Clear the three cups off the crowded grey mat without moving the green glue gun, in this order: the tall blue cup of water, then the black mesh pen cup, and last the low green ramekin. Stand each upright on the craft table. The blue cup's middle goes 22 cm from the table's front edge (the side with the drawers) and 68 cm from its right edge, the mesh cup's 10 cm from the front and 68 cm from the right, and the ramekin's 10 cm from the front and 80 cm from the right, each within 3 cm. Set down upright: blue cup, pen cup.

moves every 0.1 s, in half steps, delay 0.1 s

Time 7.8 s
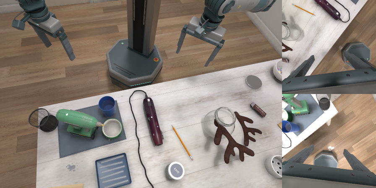C562 R422639377500600500414500551128e383581452 L569639373500600500414500551128e636593420

R499498503 L499498503
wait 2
L500500500498500501500
L499502498497500503500
L500506494497498505500
L499508492496498506500
L498512488496498508500
L497514486494498508500e503520508
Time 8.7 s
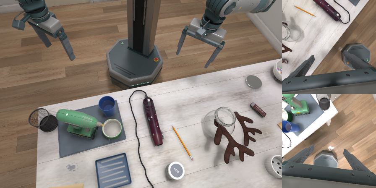C562 R423639377500600500414500551128e383581452 L569640371498600499414499550128e637594421

R499498504 L494518483495498510500e503528508
L493520479493498511500e502530506
L490522478493500511500e499536504
L485526475492500513500e500538506
L482528472490500514500e497542505
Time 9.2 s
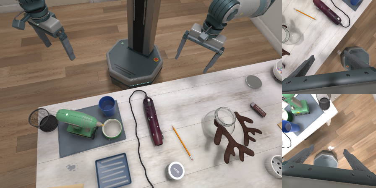C562 R423639377500600500414500551128e383581452 L568644368491599495413495550128e637599423

L477530470491500516500e497542503
L472532467491502516500e494546500
L465532465489504516500e491550499
L458534463489504516500e485552492
L449534460487506519500e482554491
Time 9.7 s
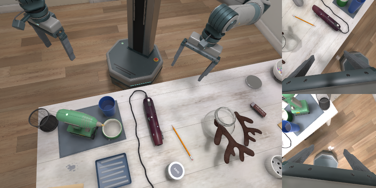C562 R422639377500600500414500551128e383581452 L563651361481598489415489551128e637608423

L442534458487506519500e476556485
L434532459485508520500e473556484
L427528457485510518500e467556477
L418524458485512518500e461556471
L411520456482514516500
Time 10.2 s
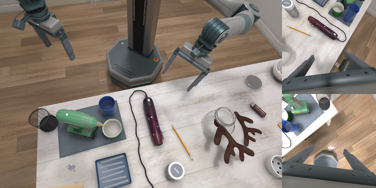C562 R423639377500600500414500551128e383581452 L551657352469593483419483557128e632618421

L404516458482514516500
L398512460482516515500e449546460
L394506461482516515500e446542459
L391500463482518515500e443536456
L389496465479518513500e443532456
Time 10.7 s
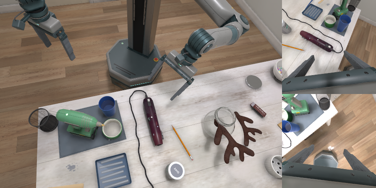C562 R422639377500600500414500551128e383581452 L533661344458587476427483566128e623627414

L388490468479518511500e442526454
L389486472480518511500e440520453
L392482475480518509500e441516455
L396478480482518508500e443510456
L401476482482518508500e446506459
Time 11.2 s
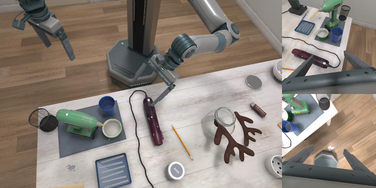C562 R422639377500600500414500551128e383581452 L512659337448581472437487577128e612632405

L406474485481518506500e449502460
L413474487481516506500e452498463
L421474491482514504500e455498467
L430476494484512503500e461496471
L439476495486512503500e464496474
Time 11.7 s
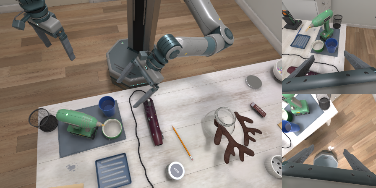C562 R422639377500600500414500551128e383581452 L494655334442575468446494584128e603632398

L448480496489510504500e467496477
L460482499491508503500e473496482
L468486500492506503500e478498486
L477488501e482498489
hold
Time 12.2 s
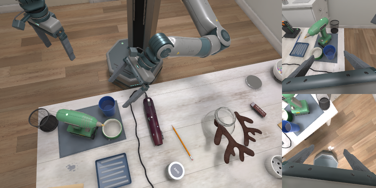C562 R422639377500600500414500551128e383581452 L486652333439572467452499587128e598631394

hold
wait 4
L499496504
L500494506
hold
hold
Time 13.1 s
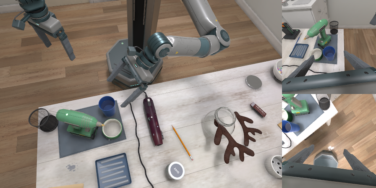C562 R422639377500600500414500551128e383581452 L484651333439572467452500588128e597630393

hold
L497500503500496500488
L493504504500492500500
L487512504498482501500
L480520504497472503500
L476526504497462503500
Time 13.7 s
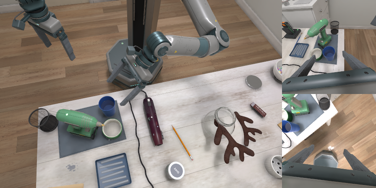C562 R423639377500600500414500551128e383581452 L484652334440572465449500586116e596631393

L473530503497456503500
L472530499495452504500
L473532496495452504500
L475534494495452504500
L475536489495452504500
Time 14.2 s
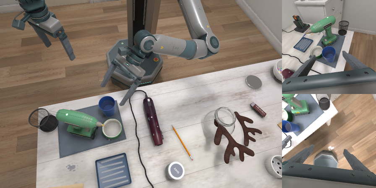C562 R422639377500600500414500551128e383581452 L479658333451570448427500569116e588640393

L478538484495452504500
L479542482493450504500
L482548477494452502500
L482554472494454502500
L487556468494460502500
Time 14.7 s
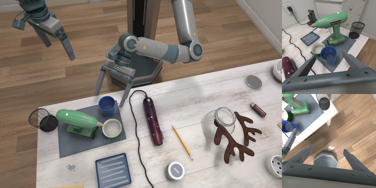C562 R422639377500600500414500551128e383581452 L475667330469567432409500542116e573652395

L490556470494466500500
L494546475496476499500
L496534482
L499518490498492501500
hold
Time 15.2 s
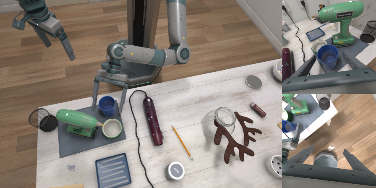C562 R422639377500600500414500551128e383581452 L473677324484565425402500521116e561659397

hold
hold
L499498503
hold
L499498503500500500460
L499498503500500500460
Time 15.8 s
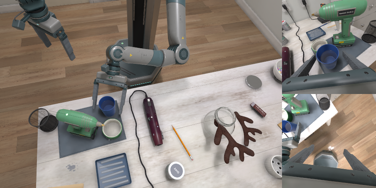C562 R422639377500600500414500551128e383581452 L473678323485564425402500520115e561660398

L499498503500500500466
hold
L499496503500500500497
hold
hold
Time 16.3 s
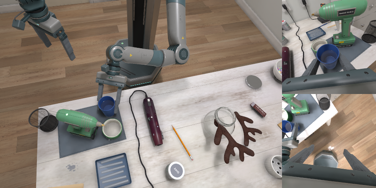C562 R423639377500600500414500551128e383581452 L473678323485564425402500520070e561660398

hold
hold
hold
hold
R496498514 L501484502500500500504
R491498528 L507470502e504484488
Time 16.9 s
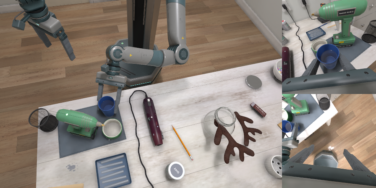C562 R423639377500600500414500551128e383581452 L473678323485564425402500520070e560660398

R484498547 L530450503
R477498565 L556434502
R476498573 L587426502500498500500
R473498578 L610426501500496500500
R474498580 L628434499
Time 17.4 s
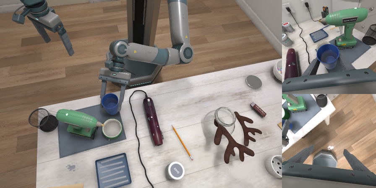C562 R420639384500600500414500551128e375581458 L477671323485565425402500520070e566656396

R472498581 L637442499499494498500e616452508
R472498581 L642450497499494498500
R472498581 L644456496
R472498581 L646466495500494500500
R472498581 L648474495498494501500
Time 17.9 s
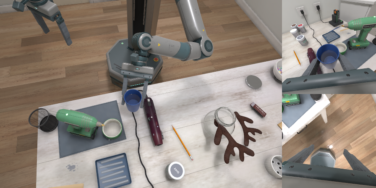C562 R415639400500600500414500551128e364582468 L505660322487565425401500517070e589647398

R472498581 L650488494
R472498581 L648500495499494498500
R472498581 L647516493499494498500e627410563
R473500578 L644528494499494498500e616400563
R478500566 L639544494499494498500e604390560
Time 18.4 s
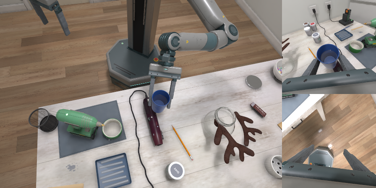C562 R409639415500600500414500551128e355583480 L534658321490564424401500513070e615633409

R484500552 L633554494500494500500e585388552
R490498533 L614560496e565400542
L595560496
L565552497
L538540500499498498500
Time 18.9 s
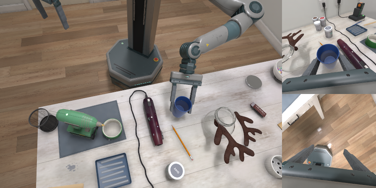C562 R406639424500600500414500551128e350583487 L558669319492564424401500510070e633612419

L518522503
hold
hold
hold
hold
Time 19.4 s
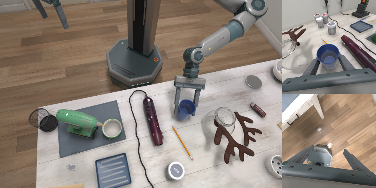C562 R406639424500600500414500551128e350583487 L563674318493564424400500509070e634610420

hold
hold
R497498505 L501496504
hold
hold
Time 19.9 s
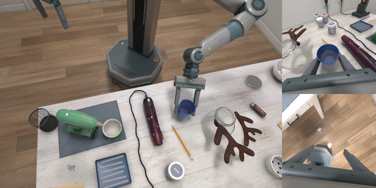C562 R406639424500600500414500551128e350583487 L563675319493564424400500509070e634610420

R499498504
hold
hold
L501500504
L501506504
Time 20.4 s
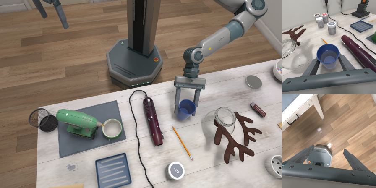C562 R406639424500600500414500551128e350583487 L563675319493564424400500509070e634610420

L501514504
L499518503
L499516503
L501510502
L501506504500500500500
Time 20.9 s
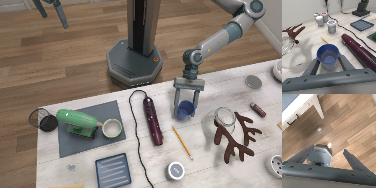C562 R406639424500600500414500551128e350583487 L563678319493564424400500509070e634613421

L501500504
hold
hold
L501498502500500500533
hold
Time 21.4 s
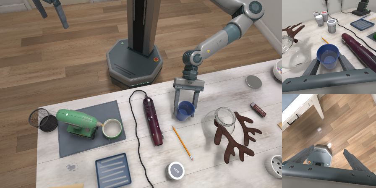C562 R406639425500600500414500551128e350583487 L564679319493564424400500509070e633614421

hold
hold
hold
hold
L500488513
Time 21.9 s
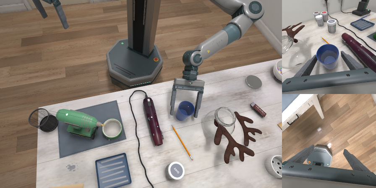C562 R406639425500600500414500551128e350583487 L564679318493564424400500509103e633614421

L501480527
L499466553500496500500
L492456578502492499500
L471456596504488499500
L446460598504488499500
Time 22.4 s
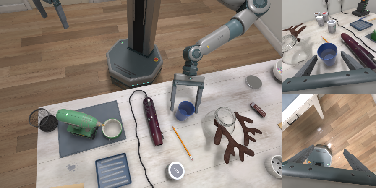C562 R406639424500600500414500551128e350583487 L563675324494564424400500508103e635605421

L424470582504490501500
R501498502 L408474558
L393478538
L372480522
L356480512500502500500
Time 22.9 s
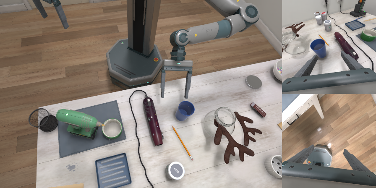C562 R406639425500600500414500551128e350583487 L550669339499566425400500501103e630623420

L347478503500504500500
L343480496500506500500
L343480491498508501500
L344482489498508501500
L346484486498508501500
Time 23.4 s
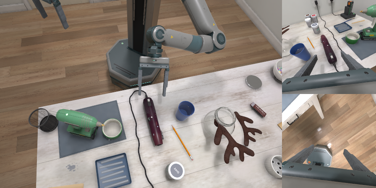C562 R406639425500600500414500551128e350583487 L522667339497567425400500504103e602649408

L345484484498508501500e343532447
L344486482500508500500e347520452
L346486482500508500500e351510457
L346488482500508500500e355506464
L346488482498510501500
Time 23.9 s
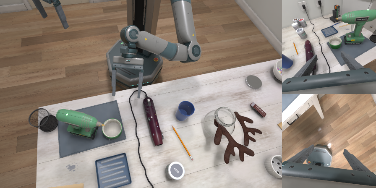C562 R406639425500600500414500551128e350583487 L492664335494566425400500508103e572656398

L348488479498510501500
L348488479498510501500
L348488479499508503500
L348488479499508503500
L348488479499508503500
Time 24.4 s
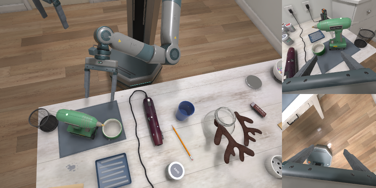C562 R406639425500600500414500551128e350583487 L463663331490566426401500514103e545655393

L348488479498510501500
L349490479500510500500
L349490479500510500500
L349490479
L356492479499508503500
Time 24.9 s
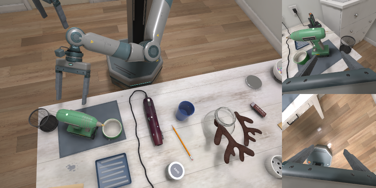C562 R406639425500600500414500551128e350583487 L433661326486566426402501519103e519649393

L369492480499508503500
L391494482
L420496487
L449498492
L473500496
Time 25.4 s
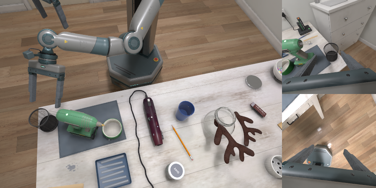C562 R406639425500600500414500551128e350583487 L408660322483566427403501523103e498640397

hold
hold
hold
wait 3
L504500499
L506500498
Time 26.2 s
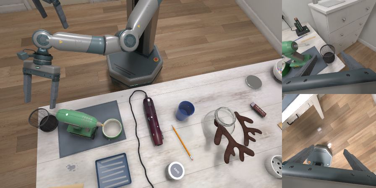C562 R406639425500600500414500551128e350583488 L405660322482566427403500524103e494638398

hold
hold
hold
L506500494
L509506482
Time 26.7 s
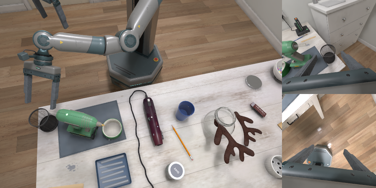C562 R406639425500600500414500551128e350583487 L405660321482566427403500524103e495638398

L505522465
L498538450
L493548441
L489550442
L492540452
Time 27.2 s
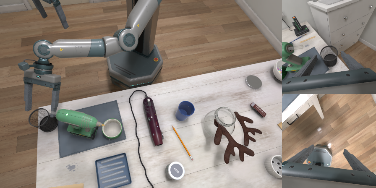C562 R406639425500600500414500551128e350583487 L405666313482566427403500523103e494637397

L495528466
L498514482
hold
hold
hold
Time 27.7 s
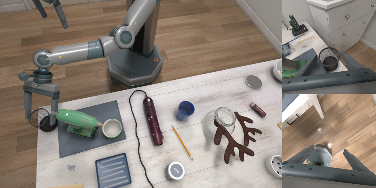C562 R406639425500600500414500551128e350583487 L403671308482566427403500524103e490634398

hold
L503498501500500500474
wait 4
L504498501500500500495
hold
hold
L508486506
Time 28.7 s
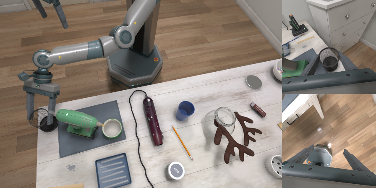C562 R406639425500600500414500551128e350583488 L403671308482566427403500524080e490634398

L515472512
L534456531e539518483
L557444551498498501500e563534479
L583442571498496501500e585548478
L606446583500494500500e595556481
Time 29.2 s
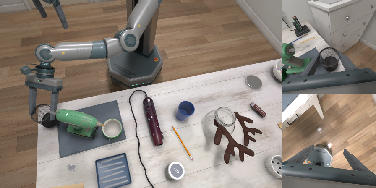C562 R406639425500600500414500551128e350583487 L408665312483566427403500523080e495637396

L621452586500492500500e601556485
L632460580500492500500e601552487
L642464571500490500500e604546489
L648468558500490500500e606538490
L653470548502490499500
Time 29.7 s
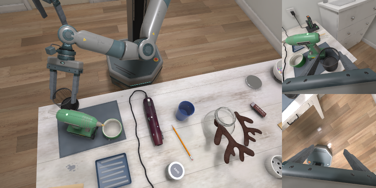C562 R406639425500600500414500551128e350583488 L432657327485565426402500519080e515648393

L656472538501490497500
L658474532501490497500
L660476525499490498500
L661478520500490500500e620510498
L660480518500490500500e625506501
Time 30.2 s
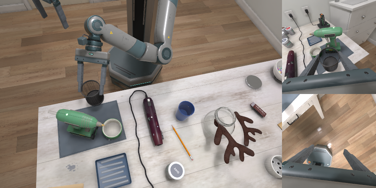C562 R406639425500600500414500551128e350583487 L461652334490566425401500513080e537653392

L661480514500490500500e628500504
L661480514500490500500e628496512
L662484511499490498500e632494517
L663486513499490498500e637490524
L663490513499490498500e641486531
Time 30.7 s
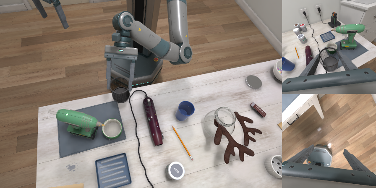C562 R406639425500600500414500551128e350583487 L492649336494566425400500507080e562654393

L661492514500490500500e644482540
L659498516500490500500e650476551
L658506519500490500500
L656520524499490498500
L649530528499492498500
